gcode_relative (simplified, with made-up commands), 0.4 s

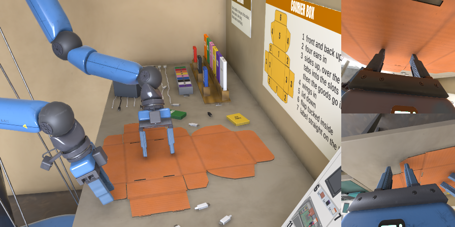R 430 -297 31, 36 8 -93, -20 98 1, 35. L 530 -77 20, 12 -53 -84, 98 21 0, 69. Base. Camera 681 -1031 557, -10 91 -40, 99 8 -6

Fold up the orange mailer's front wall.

T1 G91 G1 X47.8 Y39.7 Z1.2 A-1.9 B13.9 C-0.2 S34.8
T2 G91 G1 X0.0 Y0.0 Z0.0 A0.0 B0.0 C0.0 S70.0
